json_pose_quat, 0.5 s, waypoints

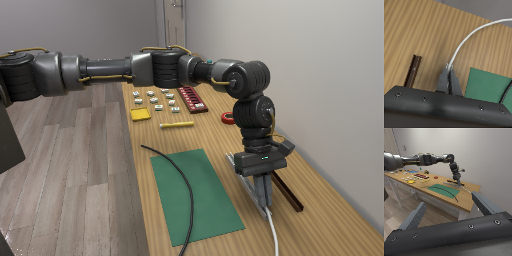R 430 -117 1036, 23 96 -16, 95 -18 26, 110. L 692 385 836, 34 -31 -89, -67 -74 1, 5. Camera 769 -100 1322, -42 74 -53, 87 49 0
{"right": {"position": [0.430, -0.117, 1.036], "rotation": [0.329, -0.529, -0.548, -0.558], "gripper": 0.110}, "left": {"position": [0.692, 0.385, 0.836], "rotation": [0.088, 0.907, -0.348, 0.222], "gripper": 0.005}}

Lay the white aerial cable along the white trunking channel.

{"right": {"position": [0.429, -0.117, 1.037]}, "left": {"position": [0.547, 0.527, 0.834], "rotation": [0.140, 0.862, -0.356, 0.333], "gripper": 0.000}}
